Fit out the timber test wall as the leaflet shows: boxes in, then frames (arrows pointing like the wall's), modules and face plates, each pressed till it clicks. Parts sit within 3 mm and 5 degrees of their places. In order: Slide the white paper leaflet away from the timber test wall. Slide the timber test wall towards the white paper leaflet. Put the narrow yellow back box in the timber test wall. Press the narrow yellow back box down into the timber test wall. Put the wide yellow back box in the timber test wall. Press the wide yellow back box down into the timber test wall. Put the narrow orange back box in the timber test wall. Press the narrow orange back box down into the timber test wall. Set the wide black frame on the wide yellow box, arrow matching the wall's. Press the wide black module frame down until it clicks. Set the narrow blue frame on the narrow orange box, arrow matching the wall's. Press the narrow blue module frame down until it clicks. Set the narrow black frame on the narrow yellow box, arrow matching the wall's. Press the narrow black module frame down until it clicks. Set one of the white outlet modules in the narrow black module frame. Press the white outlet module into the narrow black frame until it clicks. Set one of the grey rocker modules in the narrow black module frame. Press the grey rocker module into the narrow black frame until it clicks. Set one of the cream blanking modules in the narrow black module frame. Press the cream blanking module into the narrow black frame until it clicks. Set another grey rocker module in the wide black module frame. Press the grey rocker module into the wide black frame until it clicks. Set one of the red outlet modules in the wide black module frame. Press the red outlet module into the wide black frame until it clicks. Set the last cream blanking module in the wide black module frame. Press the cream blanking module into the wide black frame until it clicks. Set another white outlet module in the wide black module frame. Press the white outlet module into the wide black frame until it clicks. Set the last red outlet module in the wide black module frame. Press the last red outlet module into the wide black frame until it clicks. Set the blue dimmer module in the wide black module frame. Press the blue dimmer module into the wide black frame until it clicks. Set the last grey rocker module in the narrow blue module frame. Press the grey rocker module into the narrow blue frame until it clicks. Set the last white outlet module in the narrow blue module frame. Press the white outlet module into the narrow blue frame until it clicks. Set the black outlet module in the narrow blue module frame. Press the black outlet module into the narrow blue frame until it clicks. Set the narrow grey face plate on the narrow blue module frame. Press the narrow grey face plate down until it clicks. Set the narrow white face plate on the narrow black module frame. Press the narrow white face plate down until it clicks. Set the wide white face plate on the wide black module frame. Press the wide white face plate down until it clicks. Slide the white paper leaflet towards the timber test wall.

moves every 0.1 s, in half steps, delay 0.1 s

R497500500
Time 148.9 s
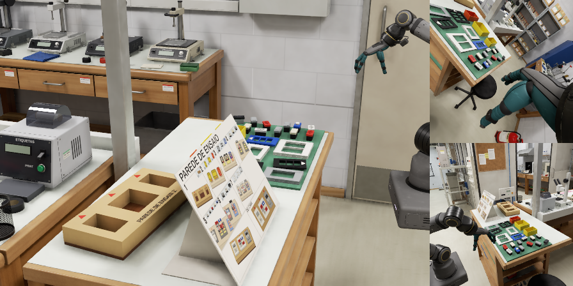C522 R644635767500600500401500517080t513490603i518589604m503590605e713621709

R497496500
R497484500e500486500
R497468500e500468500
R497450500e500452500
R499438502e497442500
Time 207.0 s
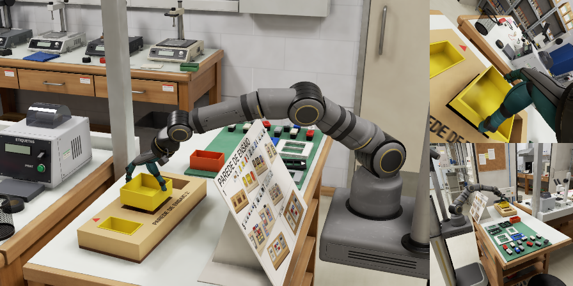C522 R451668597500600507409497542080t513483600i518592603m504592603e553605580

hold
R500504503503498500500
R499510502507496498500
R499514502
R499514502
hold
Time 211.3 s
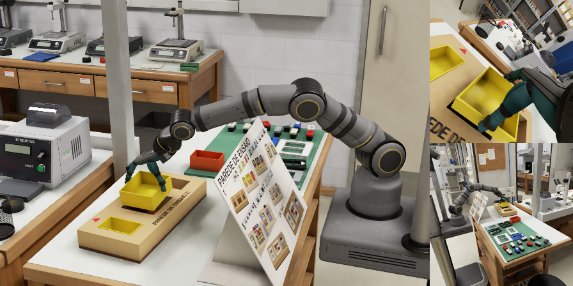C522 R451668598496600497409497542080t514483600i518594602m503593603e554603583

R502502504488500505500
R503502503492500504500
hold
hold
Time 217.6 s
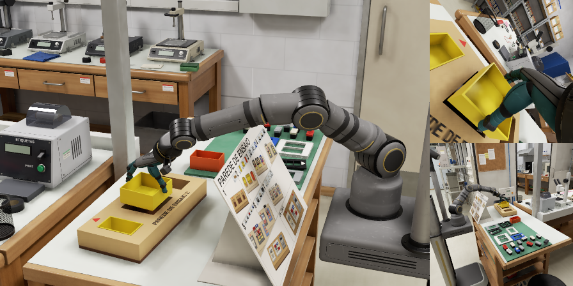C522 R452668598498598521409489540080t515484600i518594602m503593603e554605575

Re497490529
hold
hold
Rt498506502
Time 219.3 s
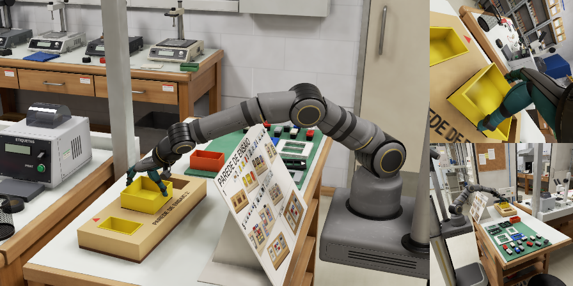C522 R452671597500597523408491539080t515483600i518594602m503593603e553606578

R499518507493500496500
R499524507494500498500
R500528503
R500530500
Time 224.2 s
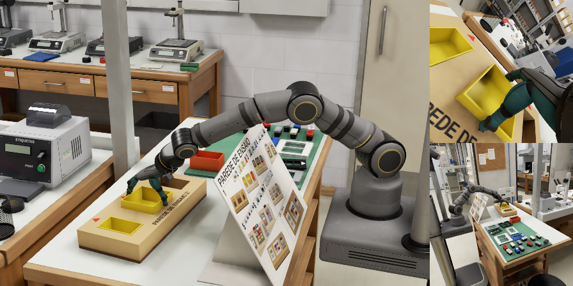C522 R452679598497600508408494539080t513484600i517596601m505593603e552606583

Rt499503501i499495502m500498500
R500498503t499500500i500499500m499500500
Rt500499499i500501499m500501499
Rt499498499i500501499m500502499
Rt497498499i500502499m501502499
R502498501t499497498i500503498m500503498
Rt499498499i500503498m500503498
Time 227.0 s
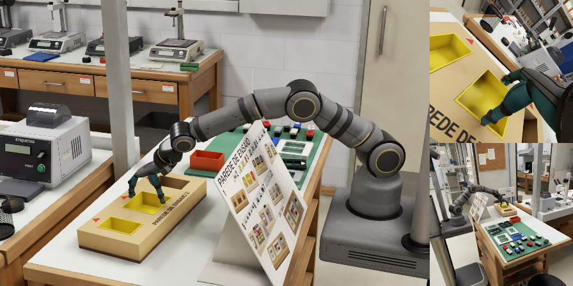C522 R452678597499600500409500541080t513492604i518588604m504588605e552605587

R500514500
R500512500
R502512501
Rm500500501
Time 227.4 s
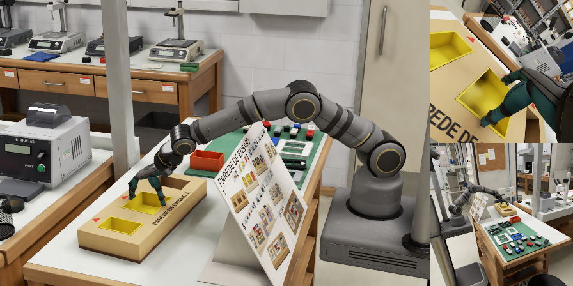C522 R452679597498600500409499540080t512490603i518588605m504588605e551606586

R502512501
hold
Rt501501500
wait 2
R502492504t501498499i500502499m500503500
R505474512t501501500i500499500m500500501
R516466534t501495499i500505498m499506499
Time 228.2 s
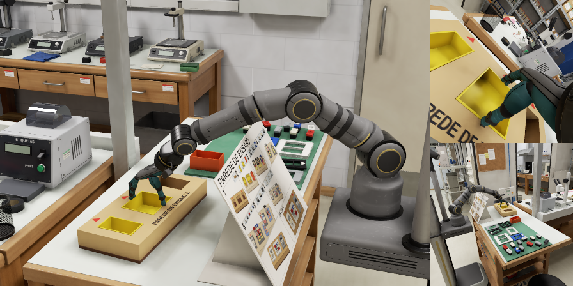C522 R452679597499600500409499540080t513490603i518589604m504589605e551606586

R529468562t500490495i500510494m500510494
R547480598498498499500t500487493i500513492m500513492
R561490627498496499500
R569496647500494500500t501495497
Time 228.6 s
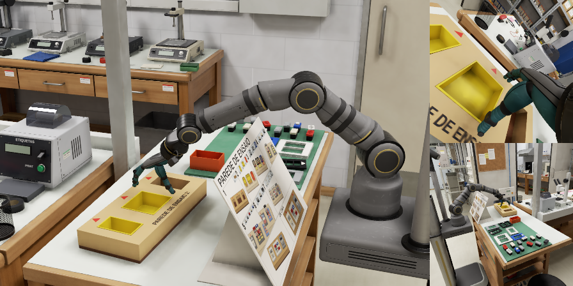C522 R458674610499600499408500540080t513478597i518600597m503602598e556599593

R575498654501494498500t499498498m500501499
R575500657501494498500
R577500659501494498500
R577500659500494500500
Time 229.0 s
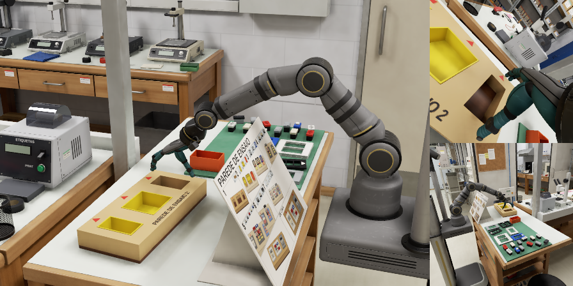C522 R469674632500600500407500537080t513476596i518602596m503603597e562595603

R577500659500494500500
R575498657500494500500
R574498656500494500500
R567500640
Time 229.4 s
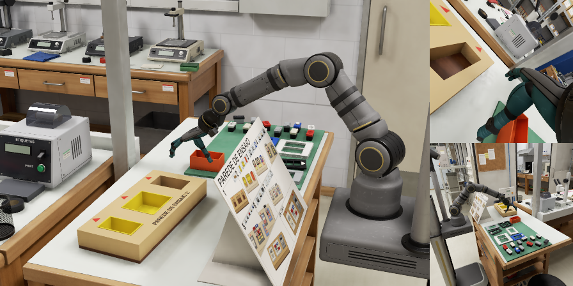C522 R481674657500600500406500534080t512476595i518602596m503603597e570594618

R557502619
R543502587500498500500
R529502560
R516504537
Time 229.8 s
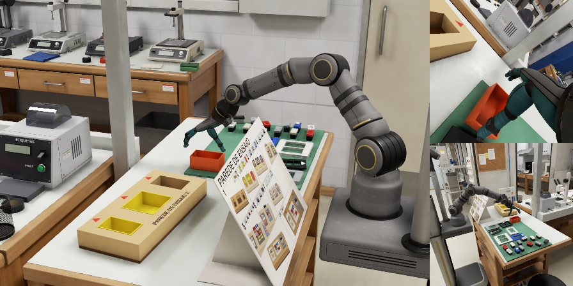C522 R491674676500600500405500532080t512476595i518602596m503603597e577598630

R511504522
hold
hold
R500500503
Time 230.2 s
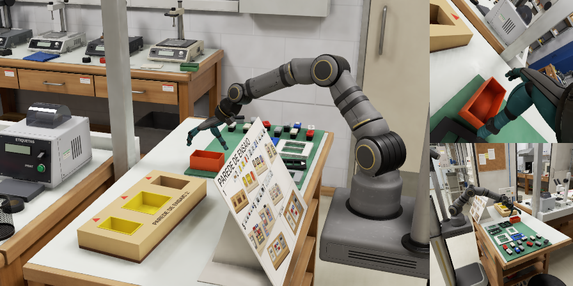C522 R492675679500600500405500532080t512476595i518602596m503603597e578599632

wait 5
R500500497
hold
hold
hold
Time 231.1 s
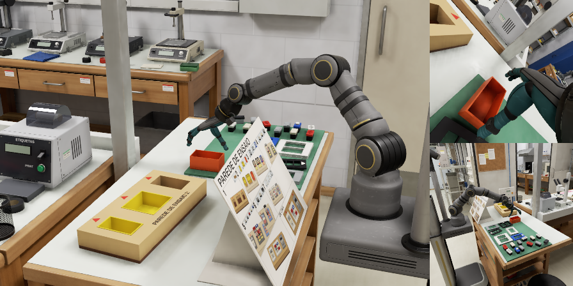C522 R492675679500600500405500532080t512476595i518602596m503603597e578599632

hold
R499508502
R499518502
R499530502
R500536500
R500534500
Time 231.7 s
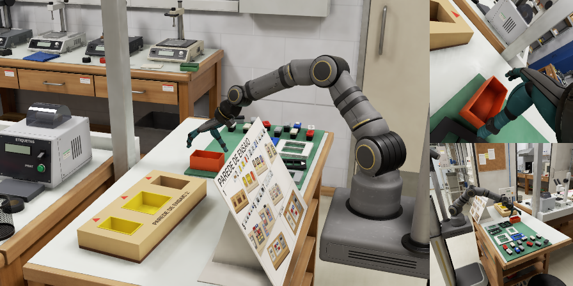C522 R492678679500600500405500532080t512476595i518602596m503603597e577600633

R500526500t500502502i500498502m500497502
R500516500t500508505i500492505m500491505
Rt500509506i500494505m500496503
R500504500t500504501i500498501m500499500
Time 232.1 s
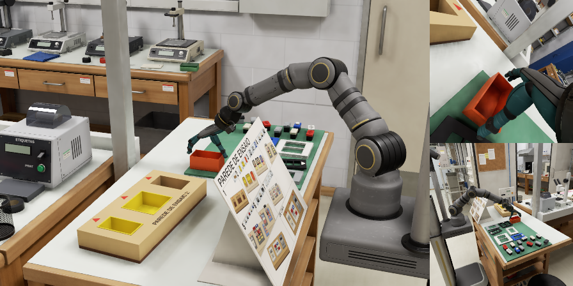C522 R492682679500600500405500532080t512480599i518598599m503597601e576602634

R500502500498500499500t500495496i500497501m500499501
Ri500494502m500495503
Rm500496503
R502502501t500499500i500494503m500500499
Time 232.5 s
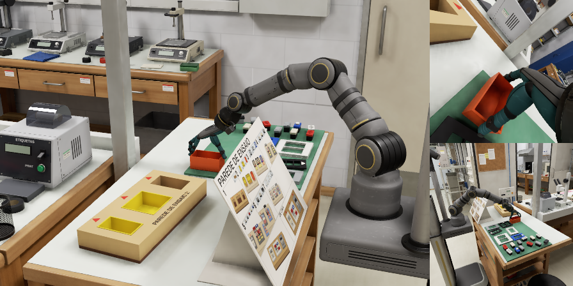C522 R492682679500600500405500532080t512479597i517595602m503596602e576602634

Rt500504502i500492503m500501499
R502492501t501505502i500491503m500500499
R502480501t500506503i500492503m500498501
R500466500i500491503
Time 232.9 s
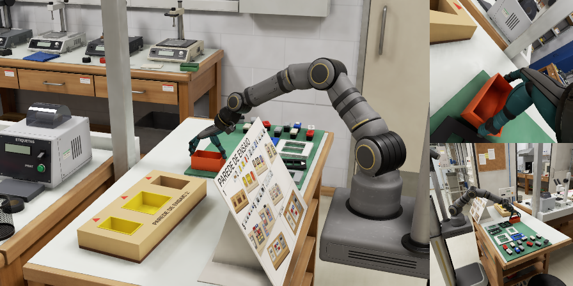C522 R492682679500600499405500532080t513481598i518591603m503594602e576602633

R500462500t499505502i500490504m500498501
R500468500t500506502i499489503
Rm500499500
Rt500507502i500495501m500496501
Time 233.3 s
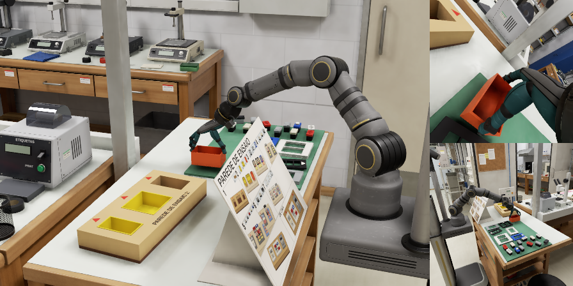C522 R492677679500600499405500532080t513484600i517583606m503592603e577600632

Rt500507503i500503499m500496502
R500500500t500498500i501513496m500501501
Rt500497500i500511497m500503500
R500498500t500500501i500508498m500502500
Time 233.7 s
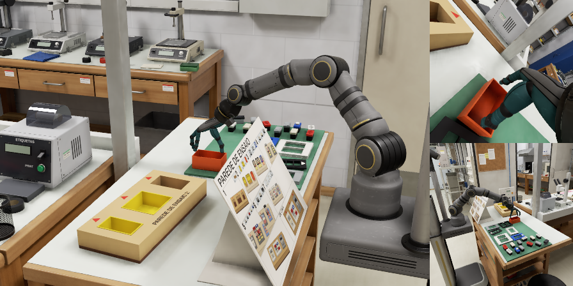C522 R492676679500600499405500532080t512488602i517584606m503591604e577600632

Rt500501501i500506498
hold
R500498500i500502499
hold
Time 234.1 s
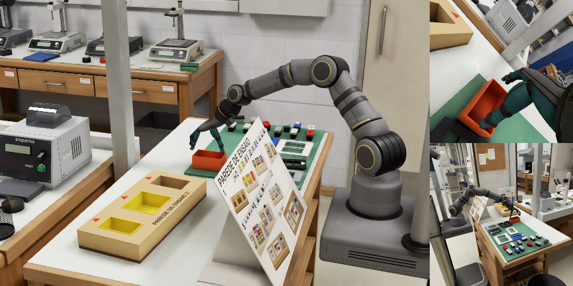C522 R492676679500600499405500532080t512488602i518591603m503592604e577600632

R502496501
R502494501t500497498i500503498m500503498
R504492501t500492496i500508495m500508495
R504492501t500489494i500511493m500511493
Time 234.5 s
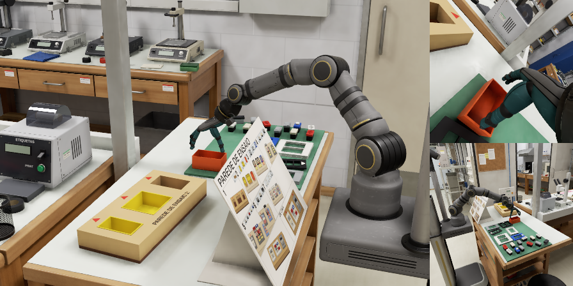C522 R492676679500600499405500532080t512487602i518591603m503592604e577600632

R507494501500502500500m500508495
R507496501t498496497
R506498502t500498498
R506500502t501499499
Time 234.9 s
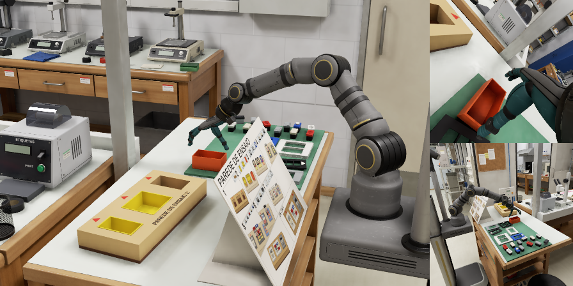C522 R493675679500600499405500532080t512477597i518602596m503602598e578599631

hold
R504502501
hold
hold
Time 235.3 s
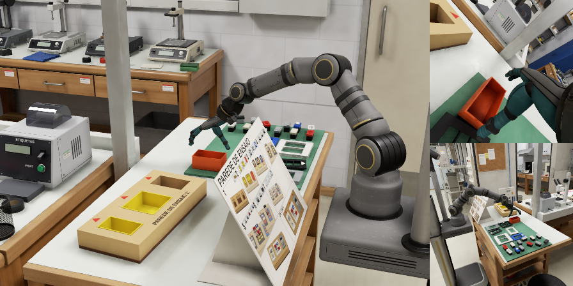C522 R494675680500600499405500533080t513476596i518602596m503603597e579598632

hold
R500510500502500501500
R498520499
R498534499
R498540499
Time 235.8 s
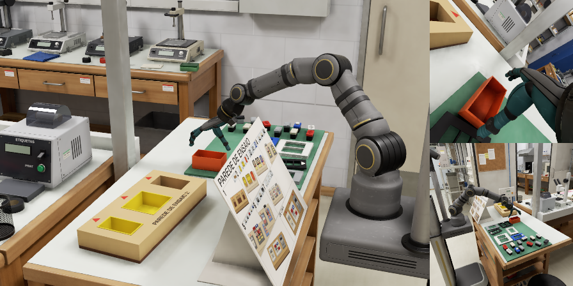C522 R494676680500600500405500533080t513476596i518602596m503603597e579599632

R499538502501500498500
R500530500t500502501i500497502m500497502
R500518500t500508505i500491506m500491506
R502510501t500509505i500495503m500497501
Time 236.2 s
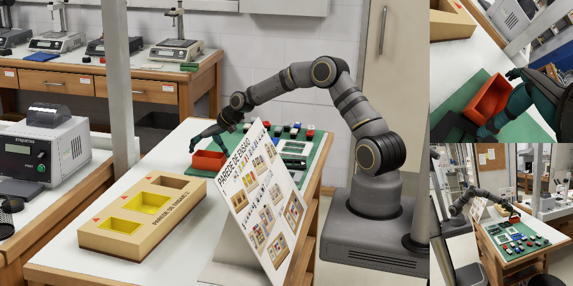C522 R494683680500600500405500533080t513477596i518601597m503601599e577601633

Rt500504502m500499500
Rt500495497i500498501m500496503
Ri501500500m500496503
Rm500495503
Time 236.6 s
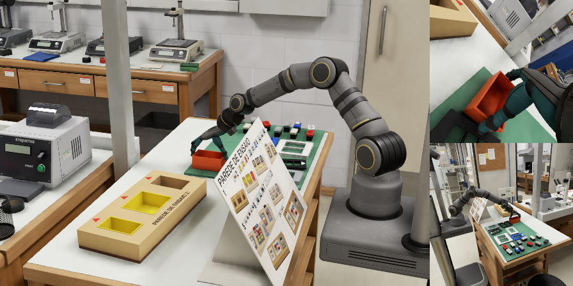C522 R494683680500600501405500533080t513480598i518597600m503596602e577601634

R500500500t500502501i500498501m500500499
Rt500507503i499495502m500499499
Rt500510505i499493503m500498500
R500498500t500508503
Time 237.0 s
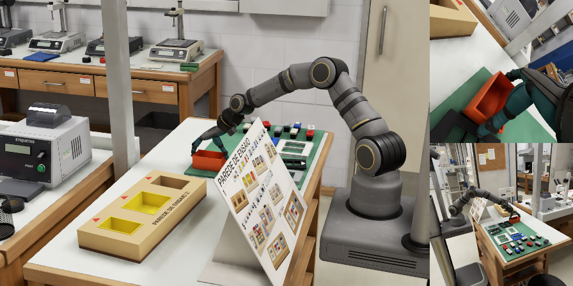C522 R494683680500600501405500533080t513480598i518596600m503594602e577601634

R500488500t500508503i500494502m500497501
R500478500i500493503m500496502
R500466500t500507503
R500462500i500492503
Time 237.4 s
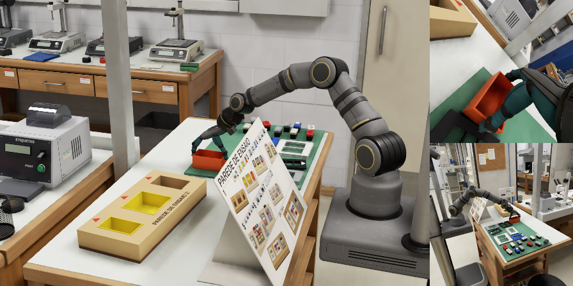C522 R494682680500600501405500533080t513484600i518594601m503593603e578600633

R500470500t500507502
hold
hold
hold
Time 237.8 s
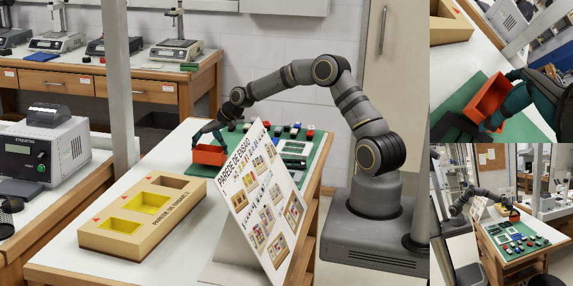C522 R494677680500600501405500533080t513484600i518594601m503593604e578599632

hold
R493488486
R483478470502502501500t498505501m500495500
R465470438
R451466411504504501500
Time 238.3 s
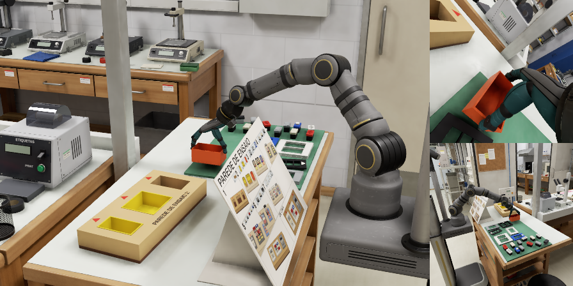C522 R493676678500600501406500533080t513485600i518595601m503594603e578598631

R440464387504504501500
R434462376507506501500
R431462369507506501500
R428468366507506501500
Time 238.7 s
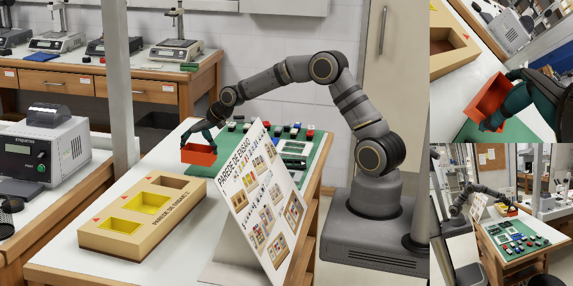C522 R484671662500600503406499535080t513485600i518595601m503594603e573593620

R430476368507506501500
R432486372506506502500
R442492391506504502500
R453498412504504501500
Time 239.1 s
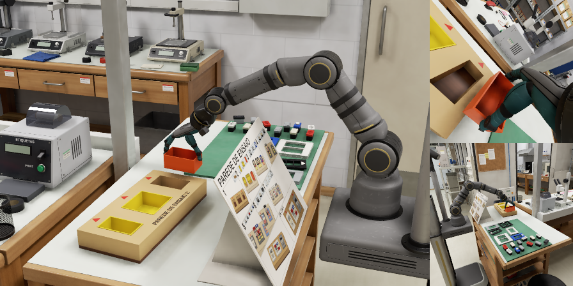C522 R472666639500600507408497539080t513485600i518595601m503594603e566592603

R468504441
R479510462
R488510480502500501500
R493510489
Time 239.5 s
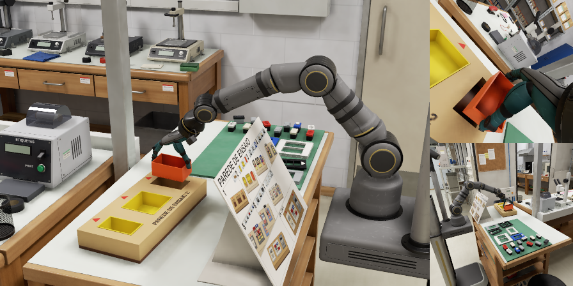C522 R466667629500600509408496540080t513485600i518595601m503594603e562594598

R497506495t499504501i499490503m500495501
hold
hold
hold
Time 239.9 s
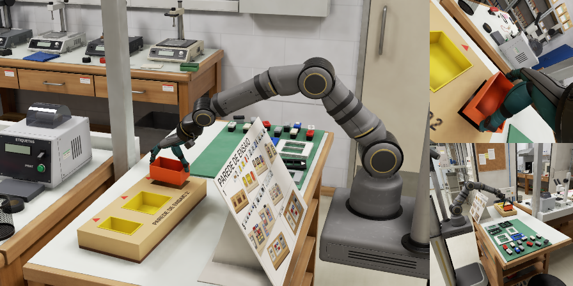C522 R465668628499600510408495540080t513484600i518594601m503593603e562594597

hold
R500504503498500499500
R502510504497500500500
R502514504
R502514501497500500500
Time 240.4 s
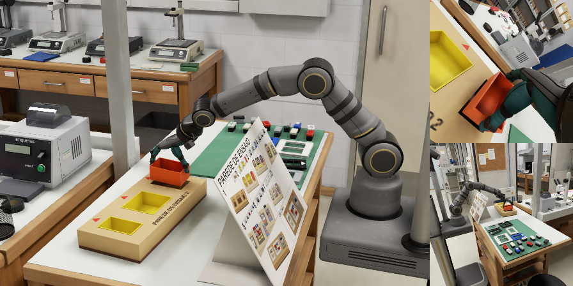C522 R465670628499600509408496540080t513484600i518594601m503593603e562594598

R500510500
R500506500
R501504498
R501502498496502499500
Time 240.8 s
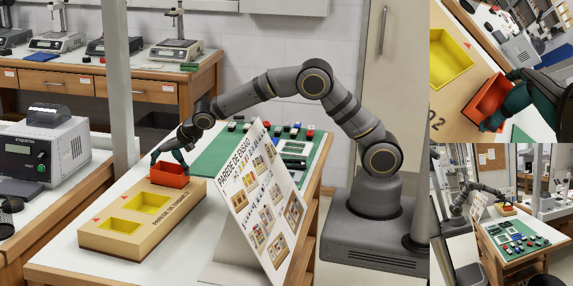C522 R465671628499600508408496540080t513484600i518594601m503593603e561595598

R503506500491502498500
R502508504487500497500
R501512508486500499500
R499518507488500498500
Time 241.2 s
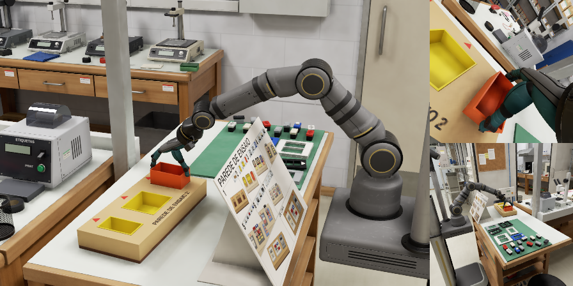C522 R466672628500600502408499540080t512484600i517594601m503593603e561595601

R501524506493500499500
R500530503
R502526504
R500520503
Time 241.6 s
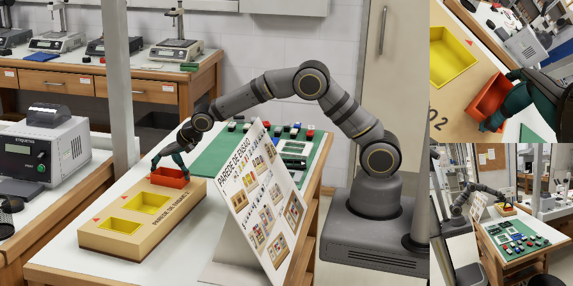C522 R465677628501600499408501540080t512484600i518594601m503593603e560597602

R502514501
R502512501
hold
hold
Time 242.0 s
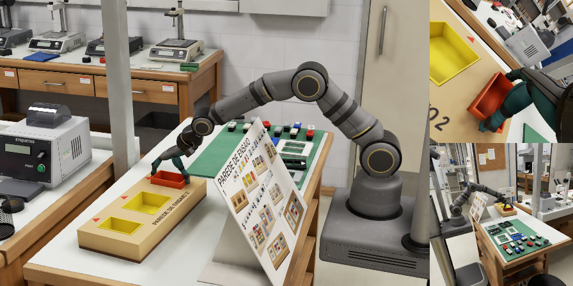C522 R465679628500600499408501540080t513484600i518594601m503593603e559598602

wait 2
Rt500502501i500496502m500497501
R500498500t499500500i500500501m500499500
Rt500499499i500501499m500501499
Rt499499499i500500499m500502499
Rt499498499i500501499m500502499
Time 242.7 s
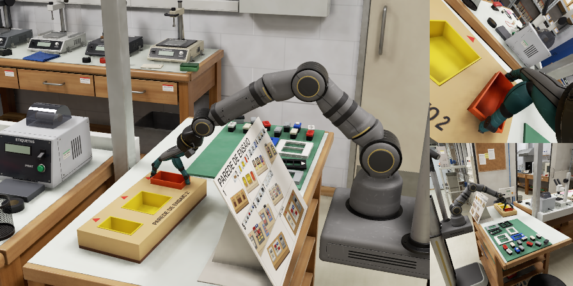C522 R466679628500600499408501540080t513483600i518596601m503594603e559598602

Ri500501499m500502499
R500492503t500499499m500503498
R500486503t501499499
R500482503i500501500m500502499
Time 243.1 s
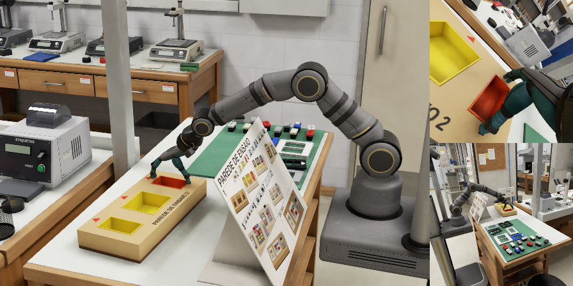C522 R465679628501600499408501540080t512481599i518597599m503597601e559598602

R500484500t501502502i500500501m500498502
R500490500t500508505i500494504m500491505
R500494500t500506504i500495503m500497501
Rt500510503i500492503m500497500
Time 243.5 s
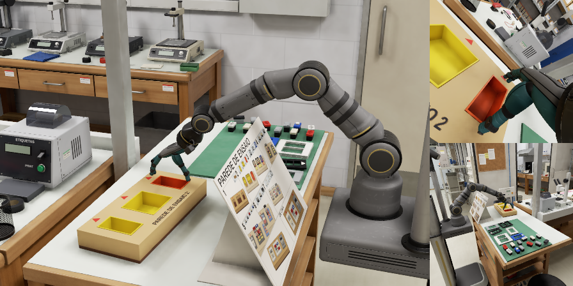C522 R465676628500600499408501540080t513483600i518596601m503595602e560597602

Rt500503501i500496502m500498501
Rt500503501i500496502
Rm500497502
Rt500504501m500499500
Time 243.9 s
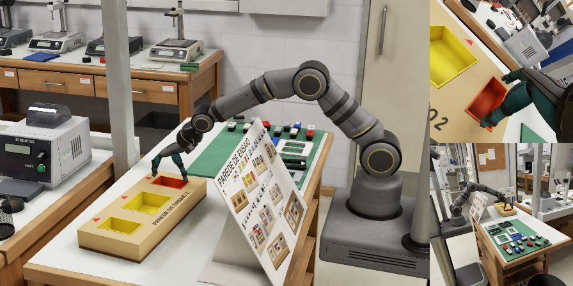C522 R465676628501600499408501540080t513490603i518590604m503591604e560597602

Rt501522503i499486503m500493501
R502504501t500499500i499500500m500499501
R503510500500502500500i500503499m500499501
R503516500
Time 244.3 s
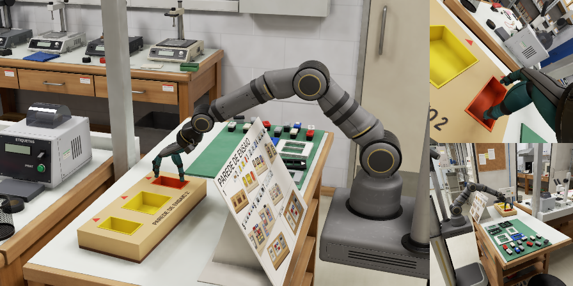C522 R465676628500600499408501540070t513501606i517581606m503587605e560597602

R503518500
R502516501
R502514501
R502516501500500500500
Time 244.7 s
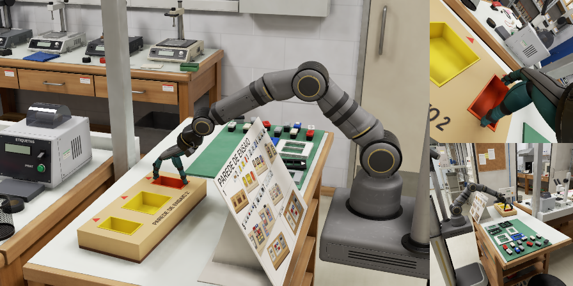C522 R466678628500600500409500541080t512491604i518588605m504588605e559597602

R502516501
hold
hold
hold
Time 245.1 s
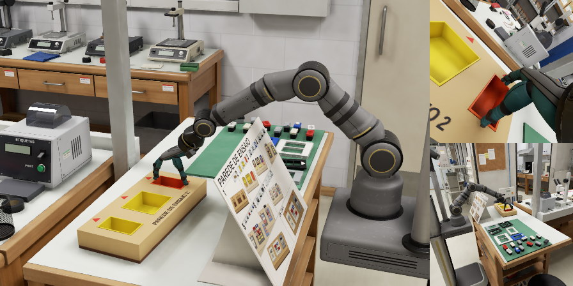C522 R466679628498600501409498541080t512490603i518588604m504588605e559597601

R502496504t501498499i500502499m500503500
R506478508498496496500
R521470522498486496500t501498499m499504500
R539468537498472499500t500501501i500500501m500496501
R563480559498454499500t499508502i500494502m500489501
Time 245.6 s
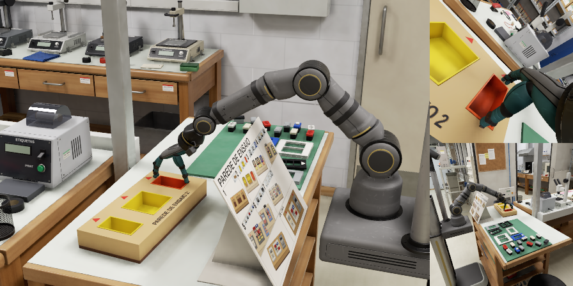C522 R466677629500600500408500539080t513489603i518590604m504591605e561596603

R578490572500436497500t499513502i500489502m500488501
R583496578500422497500t500516501i500488501m500489500
R580496576500416500500t500512500i500494499m500489500
R575498572499412502500t500511500i500497498m500489500
